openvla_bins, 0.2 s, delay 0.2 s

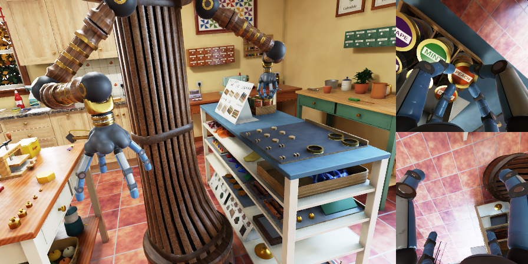R -250 146 720, 9 94 33, 73 -28 62, 195, tips 0 -110 179, 109 0 179, 0 109 179, -109 0 179. L 538 -280 1811, 9 94 33, 99 -12 7, 50, tips 0 35 179, 35 1 179, 0 -35 179, -35 1 179. Base. Camera 505, -9 -94 -33

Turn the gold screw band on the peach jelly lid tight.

128 128 128 128 128 128 255 128 128 128 128 128 128 128 128 128 128 128 128 128 128 128 134 204 154 66 128 128 128 128 128 128 128 128 128 129 128 128 128 128 128
